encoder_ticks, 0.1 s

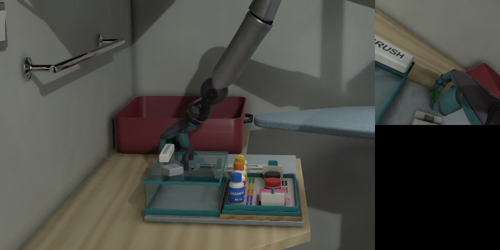R joints 1 83 5 65 -16 -4 5, 708 53 36, 0 0 -100, 99 15 0, 29, tips 15 25 125, 24 68 126, 6 70 126, -10 40 66, -21 39 60. Torso joints 857. Base. Camera -86 1557 541, 44 -87 -23, -90 -44 -2
2058,2987,2108,2786,1868,2000,2109,29,15,25,125,24,68,126,6,70,126,-10,40,66,-21,39,60,857,0,0,2048

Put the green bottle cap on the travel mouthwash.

2060,2997,2108,2779,1867,1998,2108,19,15,31,125,24,62,126,6,64,126,-10,40,66,-21,39,60,857,0,0,2048
